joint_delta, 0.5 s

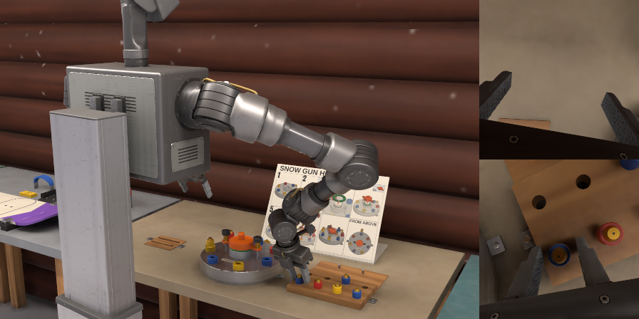R joints 62 44 -123 112 -23 -58 -43, 404 -285 39, 42 -3 -91, -7 -100 0, 40. L joints 83 39 -114 109 -51 -40 -28, 548 261 174, 47 0 -88, 0 -100 0, 110. Torso joints 925. Base. Camera -961 -1136 788, 76 60 -23, 62 -79 -1

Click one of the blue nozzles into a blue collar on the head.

R499499499498502501499472 B500500500
